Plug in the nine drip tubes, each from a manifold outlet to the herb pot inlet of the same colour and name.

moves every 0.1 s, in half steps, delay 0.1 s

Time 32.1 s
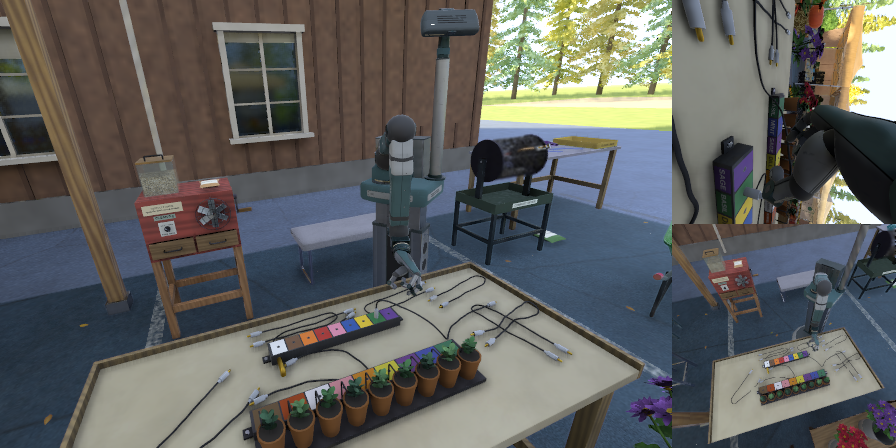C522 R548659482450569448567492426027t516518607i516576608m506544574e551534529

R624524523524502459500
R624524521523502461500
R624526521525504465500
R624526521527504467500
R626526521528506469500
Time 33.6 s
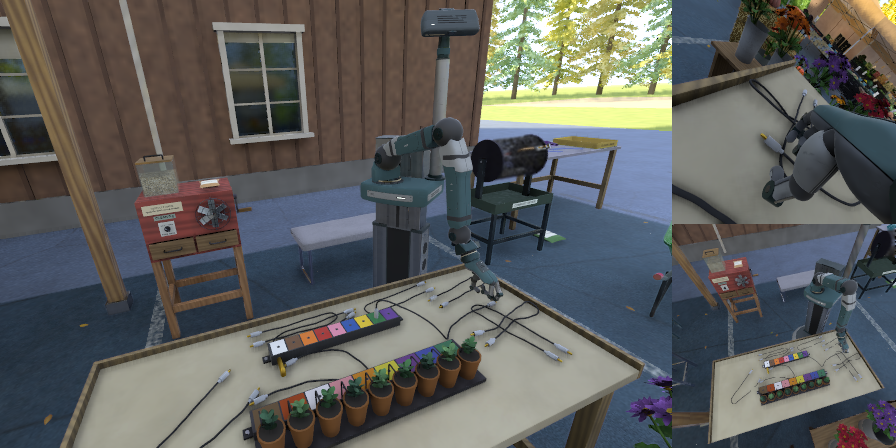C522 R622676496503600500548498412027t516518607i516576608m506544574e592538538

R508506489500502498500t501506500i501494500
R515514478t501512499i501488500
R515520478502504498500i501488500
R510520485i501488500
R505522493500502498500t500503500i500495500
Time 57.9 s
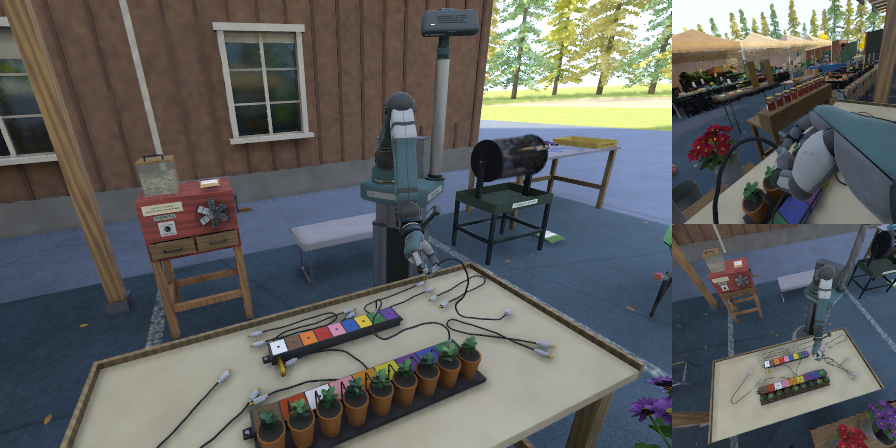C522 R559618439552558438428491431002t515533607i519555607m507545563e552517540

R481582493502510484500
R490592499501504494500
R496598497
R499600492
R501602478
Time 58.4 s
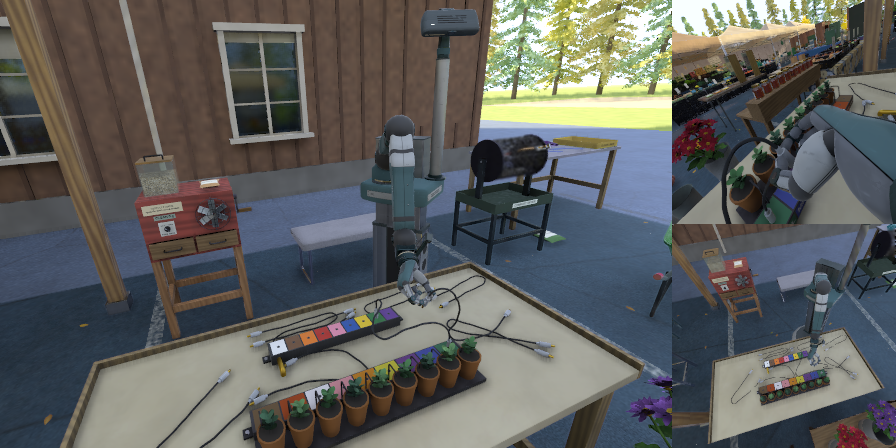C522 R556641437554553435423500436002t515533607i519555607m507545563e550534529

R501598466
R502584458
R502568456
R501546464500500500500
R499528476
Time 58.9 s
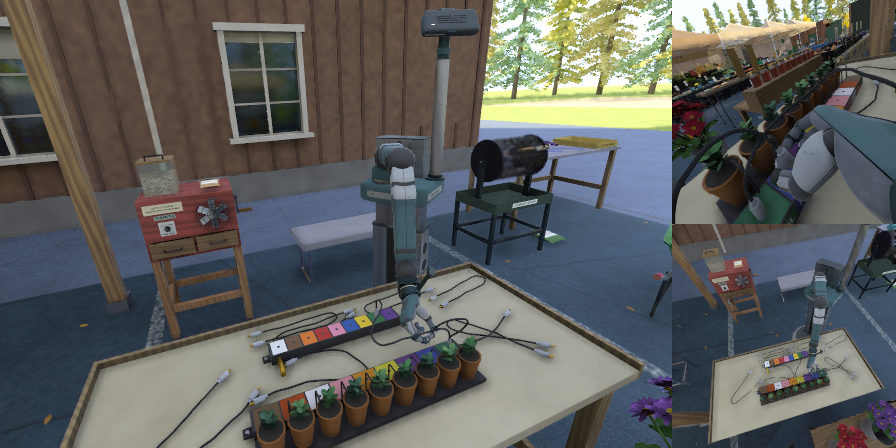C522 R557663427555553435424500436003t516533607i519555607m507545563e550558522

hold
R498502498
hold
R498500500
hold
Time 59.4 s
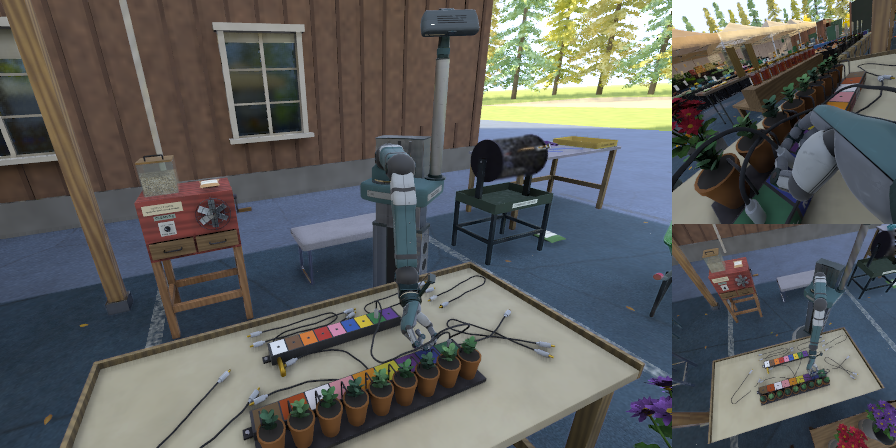C522 R557666425555553435424500436003t516533607i519555607m507545563e550564522

hold
Rt504517492
R500500500498500500500
R502500498489502492500
R506502499482506485500t503520486i501489498
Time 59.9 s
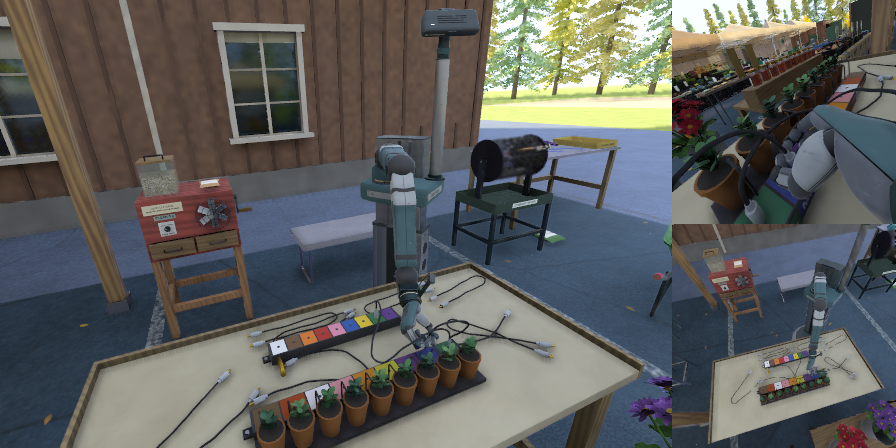C522 R557666425555552434423500436000t518539606i522540593m507545563e550564522

R506504499478506483500t503518488i499497510
R504504499480504483500i499497509
R502502498487502490500t504519486i500498506
Rt505520484i500498504
Rt506520484
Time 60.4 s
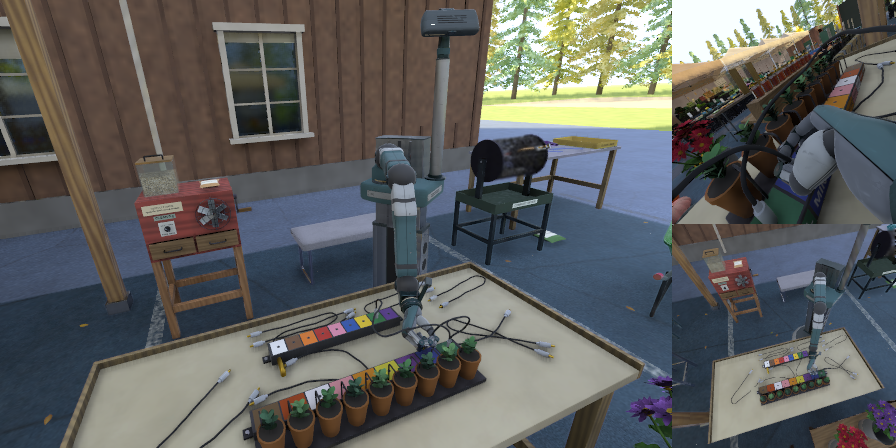C522 R558666424557535426421500439000t515542607i523534594m507545563e551572522

Rt506520484
R500500500
hold
Ri500498502
Ri500499502
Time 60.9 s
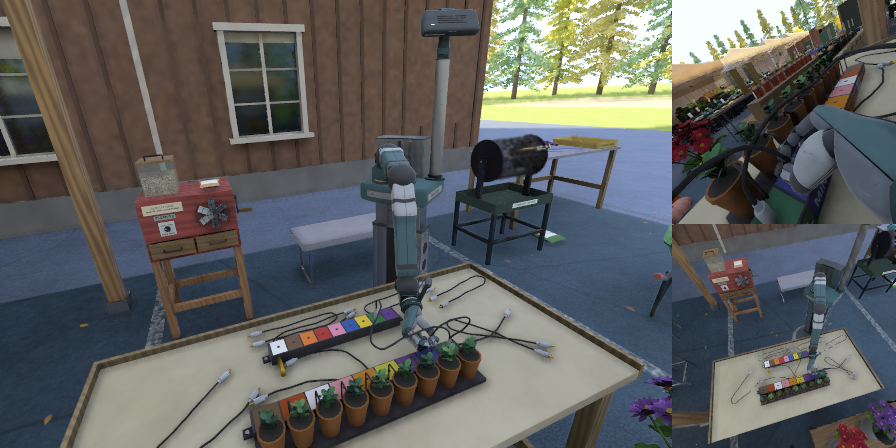C522 R558666424557535426421500439000t515543607i523534595m507546563e551572522

Rt505516487i499501504m500501497
Rt505512490i499504506
Rt504507494i498507508
Rt504503497i498510510m500501498
Rt503497500i497517513m500499500
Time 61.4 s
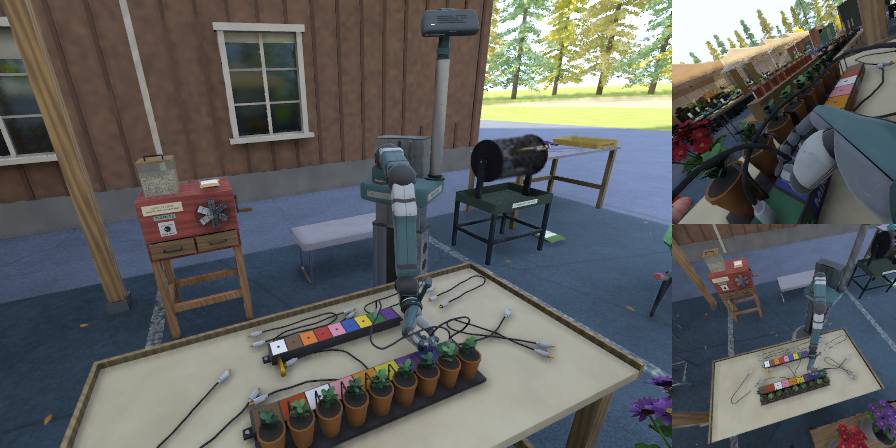C522 R558666424557535426421500439000t515542607i523535595m507547560e551572522

Rt503498499i498516512m500498506
Rm500497509
Rm500498510
Rm499499508
Ri498508508
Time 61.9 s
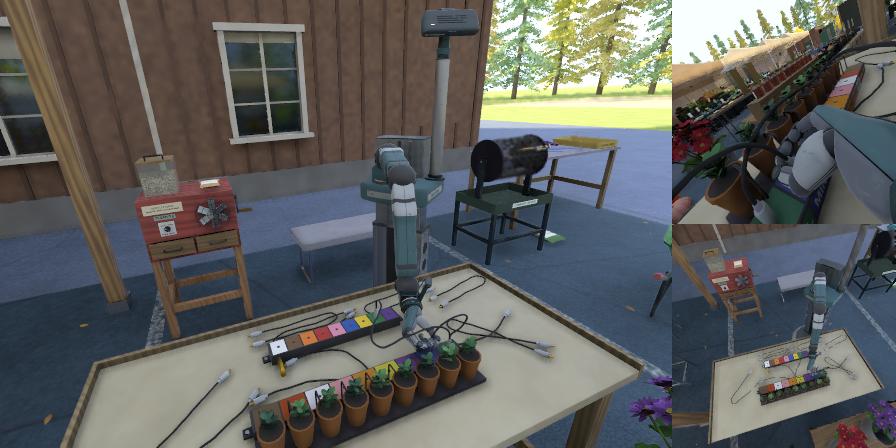C522 R558666424557535426421500439000t516537610i521544600m507543569e551572522

Rm500500503
Rm500500502
Rt502504497i498507508
hold
hold
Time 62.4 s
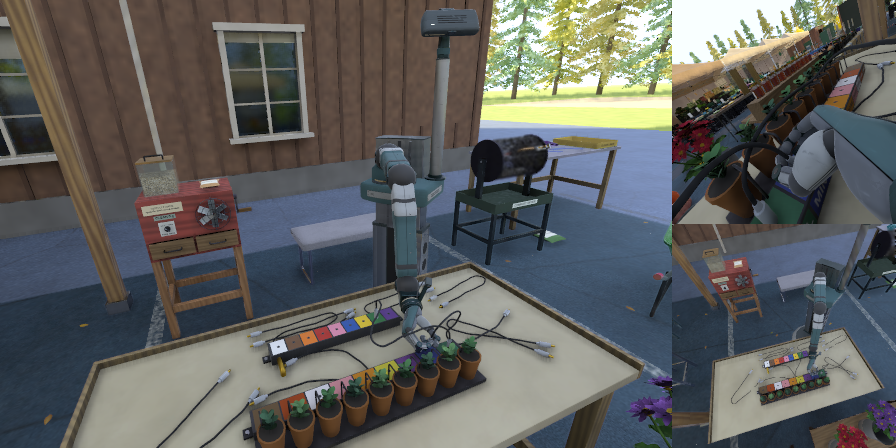C522 R558666424557535426421500439000t516537610i521544600m506543573e551572522

hold
hold
Rm500500501
hold
R499498510502500502500
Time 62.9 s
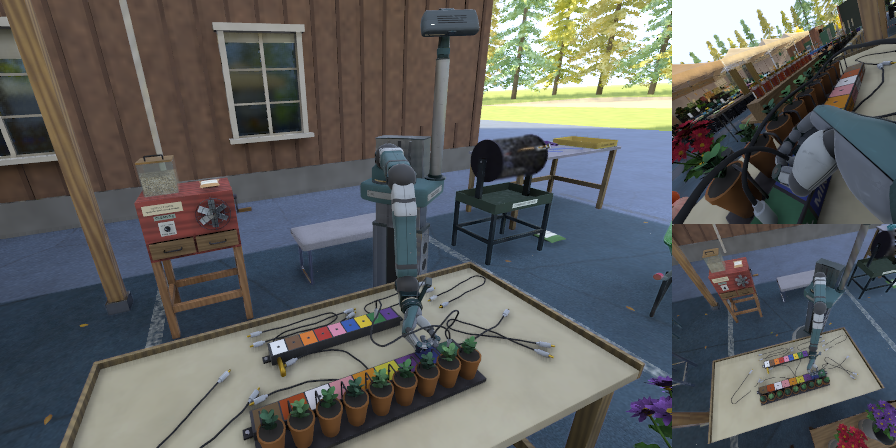C522 R558666424557535426421500439000t516538610i521544600m506543574e551572522

R497498522505498505500
R497496538509498509500
R497494550512496514500
R500498561516494518500
R502506563517492520500
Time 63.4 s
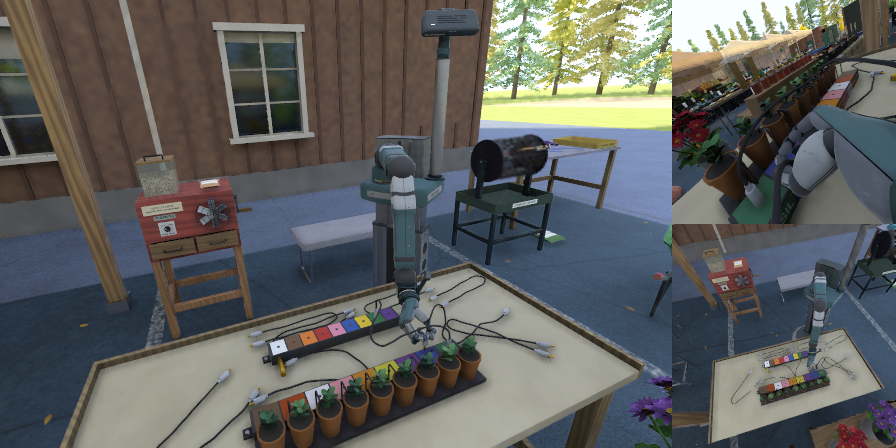C522 R557665433556545430422498437000t516538610i521544600m506543574e550565522

R504516561519490521500t502507495i499501505m500500498
R504524557519490521500t503510493i500499504m500500497
R505532551521488523500t503511492i500498503m500500497
R504538545525486524500m500500497
R505544537527482526500m500500497
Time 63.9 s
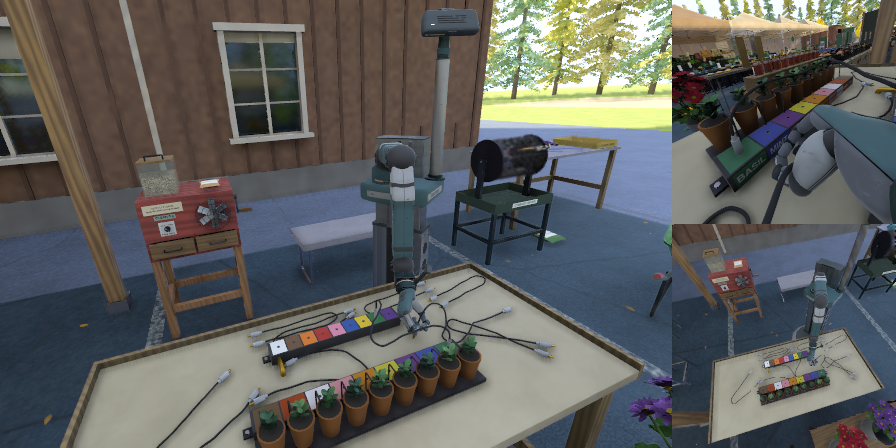C522 R558672448551566445429495429000t516537610i521542600m506543571e550556523

R504546529527480526500i499501504m500500497
R502540516523484521500t502510492m500500497
R501528510516488514500m500500497
R501516504509494507500t503509493i500502505m500500497
Rt504510493m500500497
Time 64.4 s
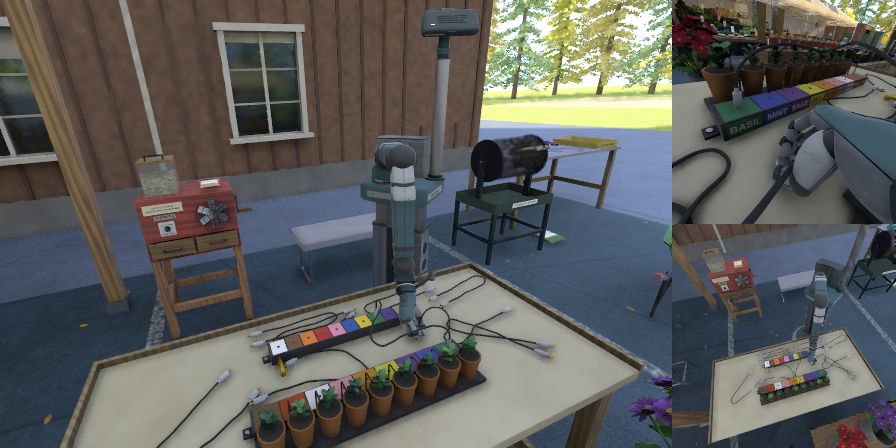C522 R558682455543583466440498420000t514537610i520541599m506543566e550556523

R500502500m500501498
hold
Rm500501499
hold
hold
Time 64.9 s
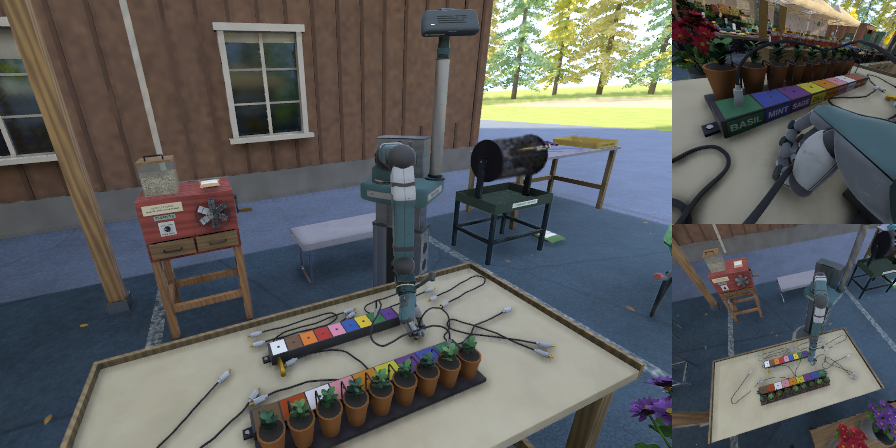C522 R558682455543584466441498419000t515537610i520541599m506545563e551556523

hold
hold
hold
Ri501502505
Rt503506495i500504506m500500502
Rt501496498i498517509m500497504
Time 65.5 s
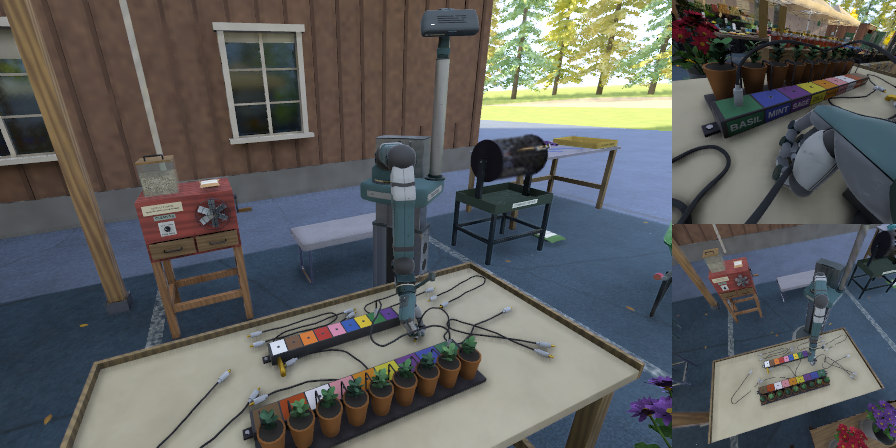C522 R558682455543584466441498419000t515537610i521541599m506545562e551556523

Rt500487496i496527508m500499509
Rt500483498i495531508m500499510
Rt500482498i496526502m500501509
Rt501489500i497520499m500501507
Rt501495499i498514498m500501505
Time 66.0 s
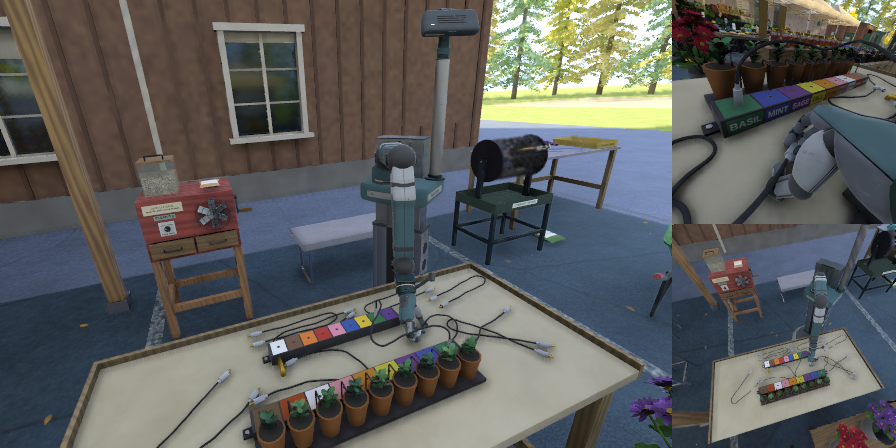C522 R558682455543584466441498420022t515521607i517572608m506543572e550556523

Rt501500500i500501500m500500502
Rt500501500i501494501m500500499
Rt500501500i501492501
hold
hold
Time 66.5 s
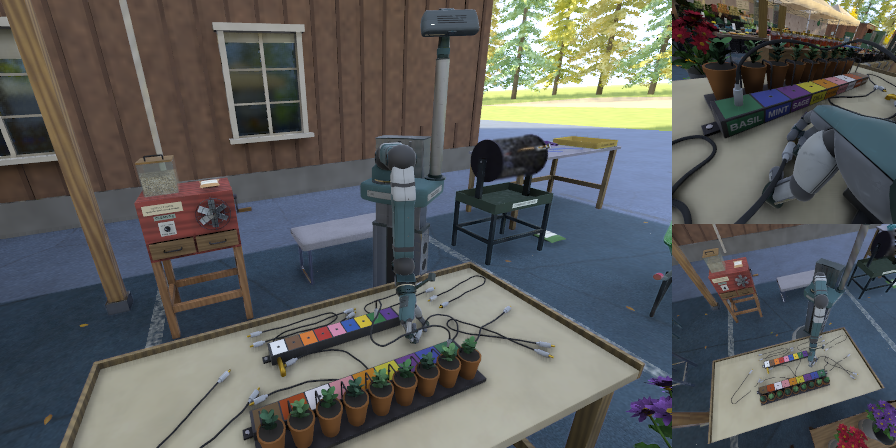C522 R558682455543584466441498420029t516517607i516578608m506544575e551556523

hold
hold
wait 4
R500490500
R498472500
R496444501
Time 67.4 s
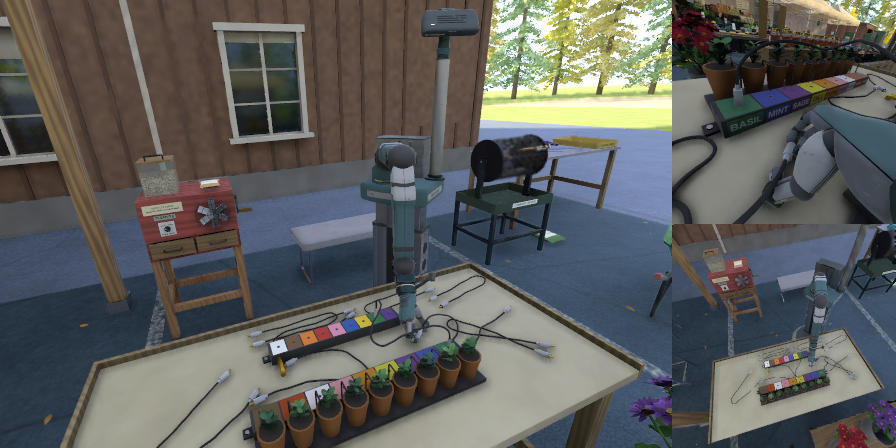C522 R558682455543584466441498420028t516517607i516576608m506544575e551556523

R493418505
R493396507500502500500
R491386507
R485388510500504500500
R476398517500504500500
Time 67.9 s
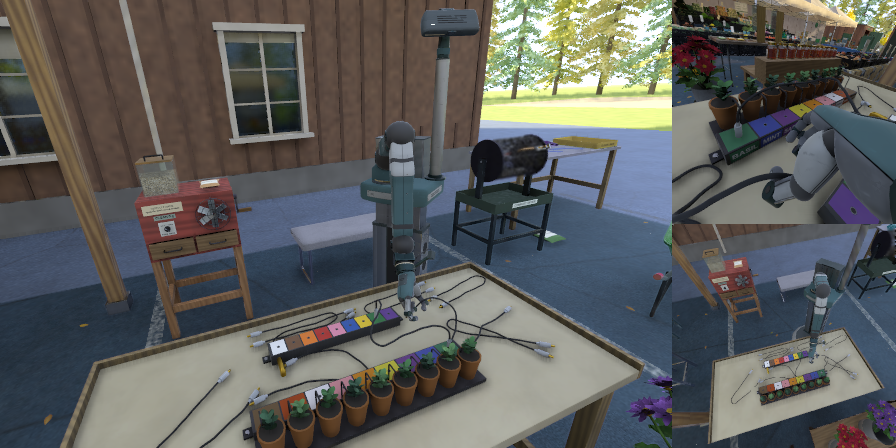C522 R556660456542584466440498420028t516518607i516576608m506544575e550536528

R462424527500508500500
R447458537500510500500
R442502539502512500500
R445536535502512500500
R460550527500510500500
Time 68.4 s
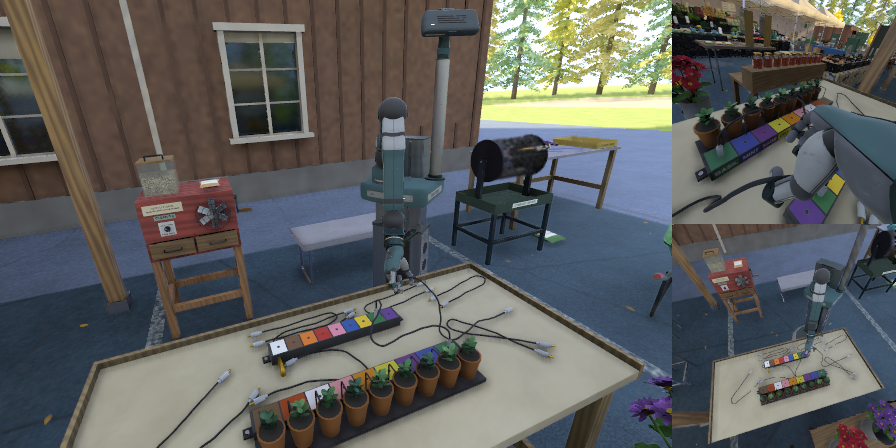C522 R545645463540584462434498425027t516518607i516576608m506544575e545521537

R476544517
R487528508
hold
hold
hold
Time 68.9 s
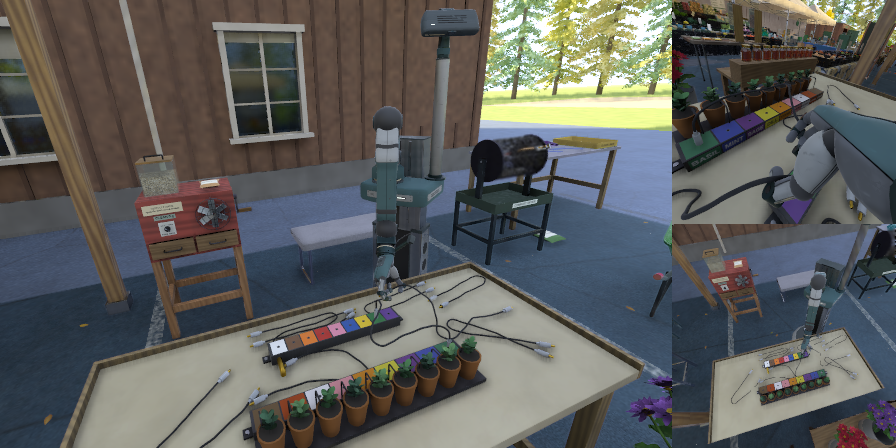C522 R539654467538584461430498428027t516518607i516576608m506544575e541527534

R507506495503494506500
R514514488506484513500
R527526477513470524500
R536538469516458532500
R541544463517452537500
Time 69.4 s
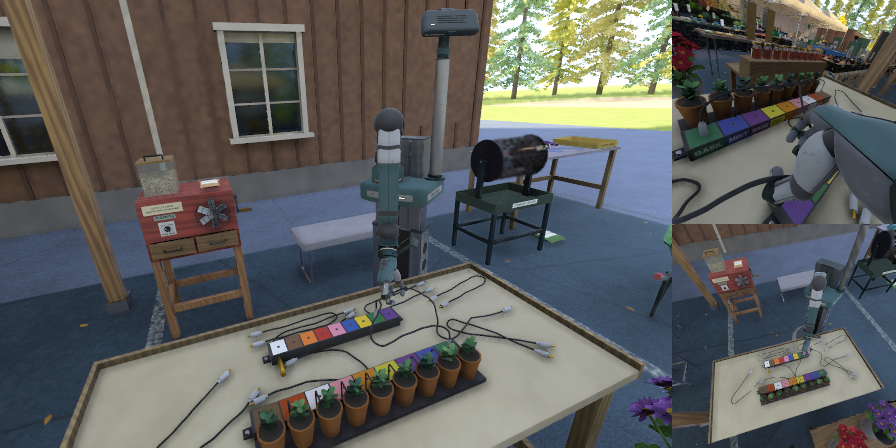C522 R542657465534589469439495421027t516518607i516576608m506544575e542529532

R543548463517450539500
R541554467514452534500
R538560471512456530500
R531564476509462525500t500501500
R525564479507468521500
